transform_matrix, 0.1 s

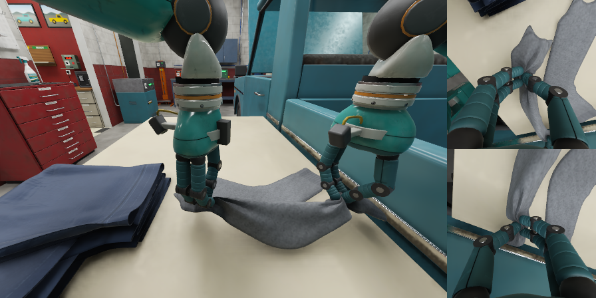R 417 -206 883, 0 0 -100, 86 50 0, 0, tips 0 -9 145, 12 4 146, -12 4 146. L 409 31 882, -1 0 -100, 92 -39 -1, 0, tips 0 8 145, 12 -5 146, -12 -4 147. Base. Head 0 26. Camera 200 0 1070, 90 0 -43, 0 -100 0
right matrix: -0.504 0.863 -0.001 0.417 0.863 0.504 -0.001 -0.206 0.000 -0.001 -1.000 0.883; gripper: 0.000; thumb: 0.000 -0.009 0.145; index: 0.012 0.004 0.146; middle: -0.012 0.004 0.146
left matrix: 0.392 0.920 -0.011 0.409 0.920 -0.392 0.000 0.031 -0.004 -0.010 -1.000 0.882; gripper: 0.000; thumb: 0.000 0.008 0.145; index: 0.012 -0.005 0.146; middle: -0.012 -0.004 0.147
base: 0.000 0.000 0.000
head: 0.000 0.450

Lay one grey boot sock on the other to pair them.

right matrix: -0.504 0.863 0.008 0.435 0.863 0.504 -0.001 -0.206 -0.004 0.006 -1.000 0.888; thumb: 0.000 0.020 0.126; index: 0.012 -0.019 0.133; middle: -0.012 -0.019 0.133
left matrix: 0.391 0.920 -0.012 0.428 0.920 -0.391 0.000 0.031 -0.005 -0.011 -1.000 0.887; thumb: 0.000 -0.023 0.125; index: 0.012 0.018 0.132; middle: -0.012 0.020 0.132
